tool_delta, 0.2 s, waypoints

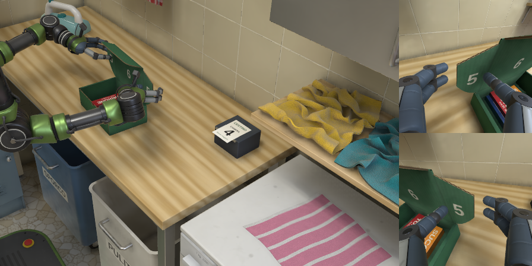R -143 935 1469, 43 35 83, 89 0 -46, 59, tips 0 -39 145, 12 37 146, -12 38 147. L -323 934 1732, 93 34 13, 15 -1 -99, 59, tips 0 39 145, 12 -37 147, -12 -37 146. Base. Camera 1102, 2 60 80, 100 -3 0

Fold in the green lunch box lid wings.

R506483514496500501501t500500500i500500500m500500500 L505517511504500499501t500500500i500500500m500499500 B500500500
